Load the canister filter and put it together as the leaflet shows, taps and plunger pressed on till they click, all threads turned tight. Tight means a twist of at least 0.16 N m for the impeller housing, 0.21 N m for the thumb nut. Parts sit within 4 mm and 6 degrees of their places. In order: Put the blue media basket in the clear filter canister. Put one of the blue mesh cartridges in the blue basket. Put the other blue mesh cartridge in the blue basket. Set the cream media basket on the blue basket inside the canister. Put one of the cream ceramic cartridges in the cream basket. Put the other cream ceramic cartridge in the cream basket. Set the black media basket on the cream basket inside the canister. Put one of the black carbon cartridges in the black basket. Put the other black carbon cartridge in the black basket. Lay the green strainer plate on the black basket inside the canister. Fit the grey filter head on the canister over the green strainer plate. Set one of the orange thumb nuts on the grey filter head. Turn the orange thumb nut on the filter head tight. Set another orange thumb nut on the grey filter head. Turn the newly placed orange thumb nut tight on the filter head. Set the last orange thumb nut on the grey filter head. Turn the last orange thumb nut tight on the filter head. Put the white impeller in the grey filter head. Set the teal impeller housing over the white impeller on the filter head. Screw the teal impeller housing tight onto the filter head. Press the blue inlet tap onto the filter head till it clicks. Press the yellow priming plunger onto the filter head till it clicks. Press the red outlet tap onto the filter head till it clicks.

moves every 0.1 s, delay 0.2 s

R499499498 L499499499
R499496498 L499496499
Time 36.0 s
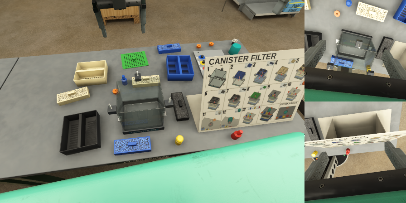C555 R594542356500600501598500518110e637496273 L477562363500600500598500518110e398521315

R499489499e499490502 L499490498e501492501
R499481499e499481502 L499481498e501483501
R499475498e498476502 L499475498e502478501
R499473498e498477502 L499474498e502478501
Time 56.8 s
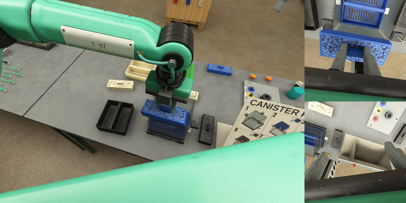C555 R594541356500600501598500518110e637495273 L511596314500600499595500468031e417530324

L504515504
hold
hold
hold
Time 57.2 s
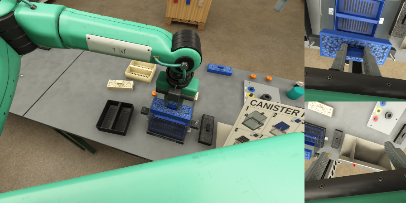C555 R594541356500600501598500518110e636495273 L516603319500600500595500468031e424535325

hold
hold
hold
hold
hold
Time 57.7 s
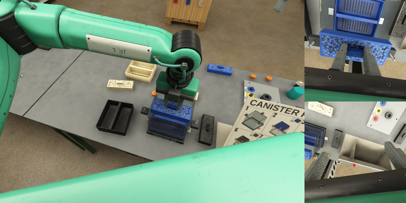C555 R594541356500600501598500518110e636495273 L516603319500600500595500468031e424536326

hold
hold
L499499498
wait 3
L500517500500499500500
L500535501
L500546500500499500500
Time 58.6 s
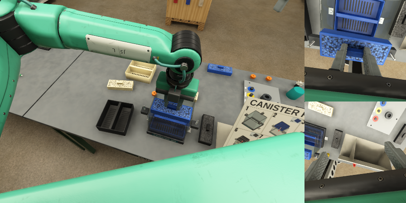C555 R594541356500600501598500518110e636495273 L516603319500600500595500468031e424535326

L500549499e507525503
L499547498
L499540499
L499529499
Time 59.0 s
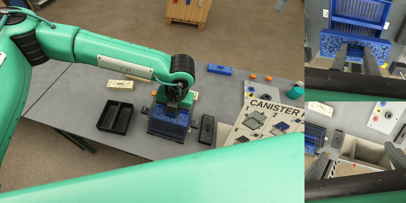C555 R594541356500600501598500518110e636495273 L517621319500600500595500469031e426545327

L499519498
L499509499
hold
L500499499
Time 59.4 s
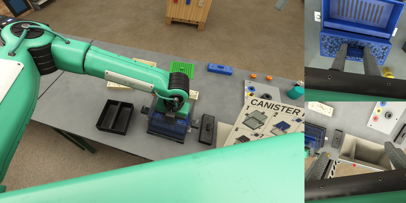C555 R594540356500600501598500518110e636495273 L517634319500600500595500469031e428552327

hold
hold
hold
Re501495503 L499511499
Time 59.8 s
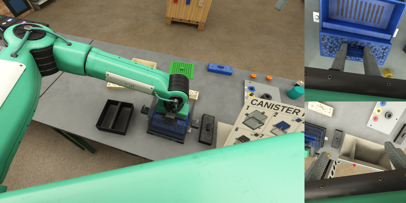C555 R594540356500600501598500518110e636495273 L517635319500600500595500469031e428553327

L499522499
L499524498
L499518499
L499508499
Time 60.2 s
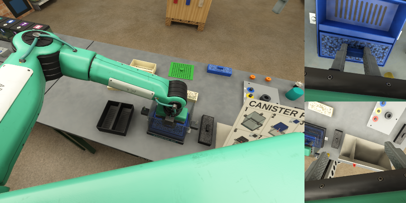C555 R594542356500600501598500518110e637496273 L517643319500600500595500469031e429557328

L499502499
hold
hold
L500500499500500500511
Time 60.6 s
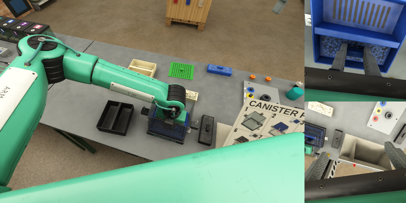C555 R594542356500600501598500518110e637496273 L517647319500600500595500469031e429560327

hold
hold
hold
hold
hold
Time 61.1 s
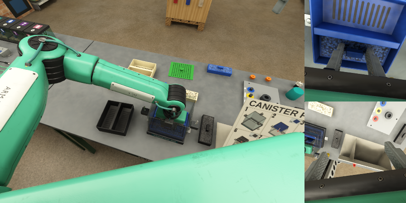C555 R594542356500600501598500518110e637496273 L517647319500600500595500469042e430560327

L499482499501500500512
L499464499
L499449499
L499441499
L499438499
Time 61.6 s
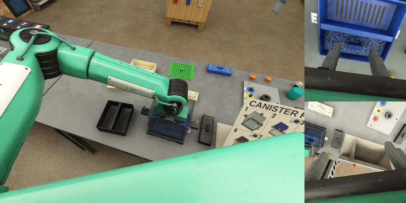C555 R594542356500600501598500518110e637496273 L517637319500600501595500469054e429555327

L498440499499499500500
L495453505499492500500
L490468512500484500500
R499499499 L483484522500472500500
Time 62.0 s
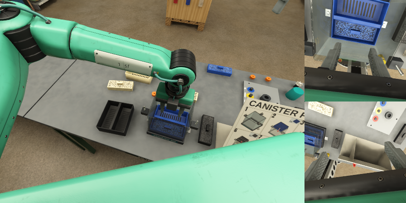C555 R594542356500600501598500518110e637496273 L516612320500600500596500471054e425541327

L476495530500461500500e478492495
L473503533500456500500e477496495
L472506535501455500500
L473509535501455500500
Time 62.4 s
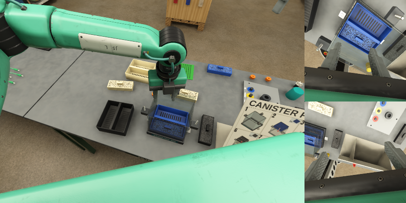C555 R594542356500600501598500518110e637496273 L509606330500600500599500517054e418536325

L473511535500455500500
L473511535500455500500
L473512535501455501500
L474513534501455501500
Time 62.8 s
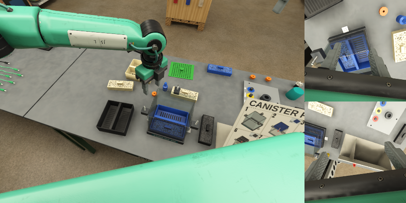C555 R594542356500600501598500518110e637496273 L498610346500600500566500575054e409537323

L473514534501455500500
L473513534501456500500e494506499
L472514535501455500500e497506500
L473515535501454500500e499509501
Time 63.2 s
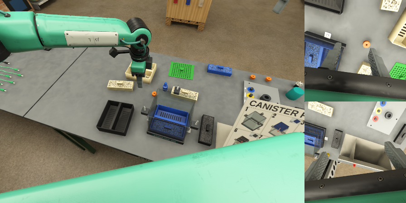C555 R594542356500600501598500518110e637496273 L487616362500600500506500600054e405540322

L473516534500455500500e500511501
L474515534500456500500
L474515535501455500500
L474515535501455501500
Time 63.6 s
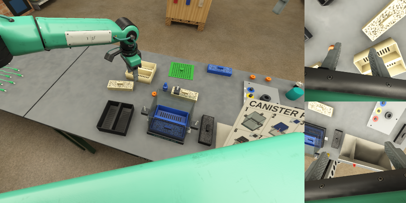C555 R594542356500600501598500518110e637496273 L475623377500600499442501581054e403543322

L473516534501455501500
L473516534501456500500
L475516533501458500500
L479513526501465501500
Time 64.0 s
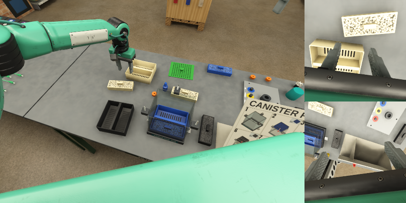C555 R594542356500600501598500518110e637496272 L464630393500600500404500527054e406549323

L485509518501474501500
L492504509501486500500
hold
L499499499500500500500
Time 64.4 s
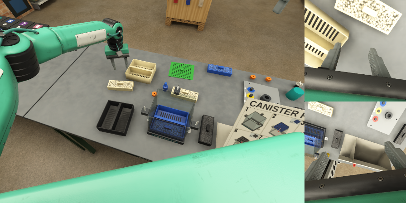C555 R594542356500600501598500518110e637496272 L456636404500600500402500480054e411555324

hold
L500499499
hold
B502494492
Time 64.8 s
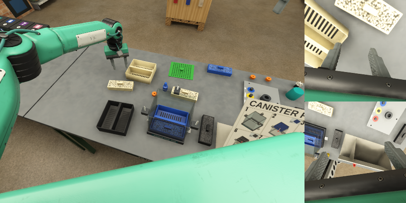C555 R594542356500600501598500518110e637496272 L456636404500600500402500479054e412556325

B505482479
B507470464
B509459450
B511450439
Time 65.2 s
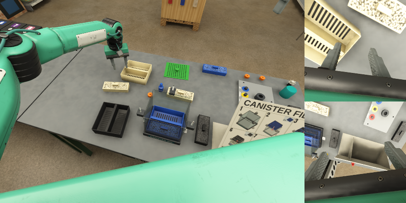C555 R595541356501600501598499518110e637496274 L457636405501600500402501479054e412556324

B513444432
B513441428
B512441428
B512443430
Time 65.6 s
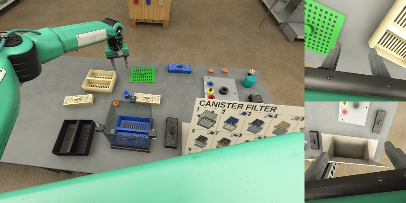C555 R595542356500600501598500518110e633496274 L456636404500600500402500479054e407556321

B511449437
B509457447
B507469461
B505481475
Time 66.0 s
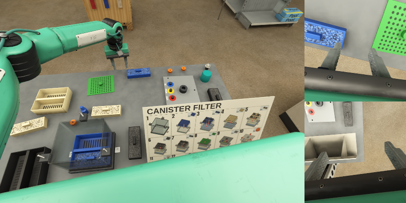C555 R594542355499600501598500518110e633496273 L456636404500600500402500479054e407556321

hold
hold
hold
hold
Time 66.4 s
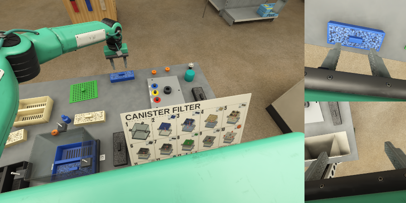C555 R593542355500600501598500518110e636495272 L455636404500600500402500479054e410556324

hold
hold
hold
hold
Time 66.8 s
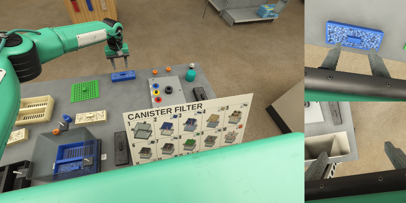C555 R594542356500600501598500518110e637496272 L456636404500600500402500479054e412556325

hold
hold
L501497499
L502496500500501500500
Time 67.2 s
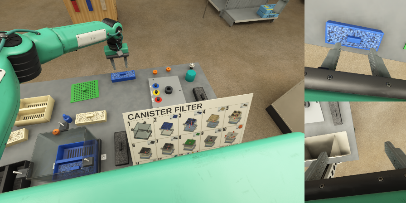C555 R594542356500600501598500518110e637496272 L456636404500600500402500479054e412556325

hold
hold
hold
L500513496
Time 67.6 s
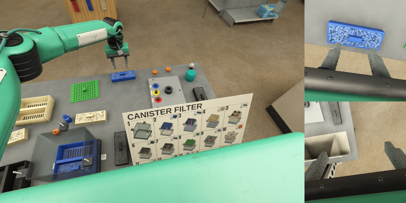C555 R594542356500600501598500518110e637496272 L457635404500600500402500480054e413556325

L501526493
L501531493
L499525497
L499515498
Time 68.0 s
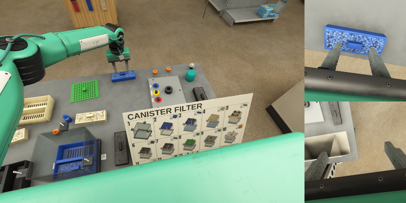C555 R594542356500600501598500518110e637496272 L457643403500600500402500480054e413559325

hold
L499499499
hold
L499499499500500500468
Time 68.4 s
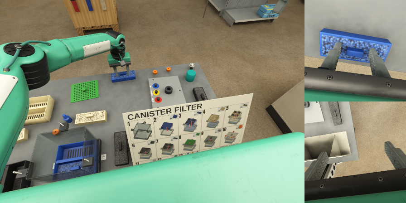C555 R594542356500600501598500518110e637496272 L457648403500600500402500480054e414563325

hold
hold
hold
hold
hold
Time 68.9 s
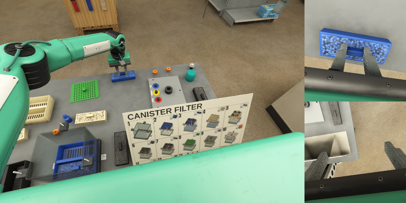C555 R594542356500600501598500518110e637496272 L457648403500600500402500480031e414563325

L499488498
L499475498
L499464499
L500461498
L500465499
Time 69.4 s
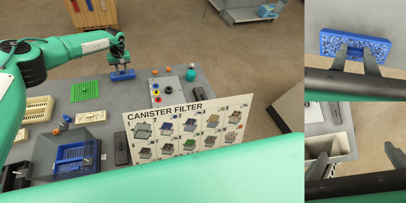C555 R594542356500600501598500518110e637496272 L457643403500600500402500480031e413560325

L499475499
L499486499
hold
hold
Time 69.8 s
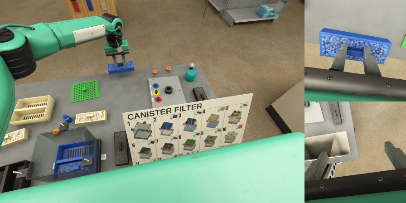C555 R594542356500600501598500518110e637496272 L457630403500600500402500480031e410552324

hold
B500500503
B500500514
B500500529
B500501544
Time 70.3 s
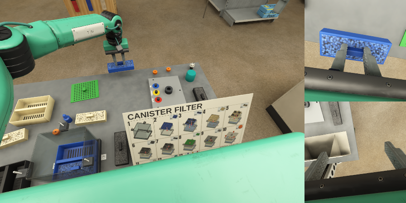C555 R594542356500600501598500518110e637496272 L457629403500600500402500480031e410552324

B500501556
B500501565
B500501570
B500501572
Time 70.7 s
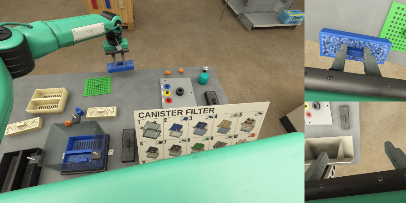C555 R594542356500600501598500518110e637496272 L457629403500600500402500480031e410552324

B500501571
B500501566
B500501557
B500501546
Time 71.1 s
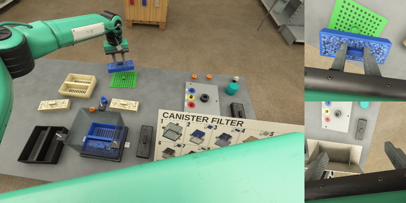C555 R594542356500600501598500518110e637496272 L457629403500600500402500480031e410552324

B500501531
B500500515
hold
hold
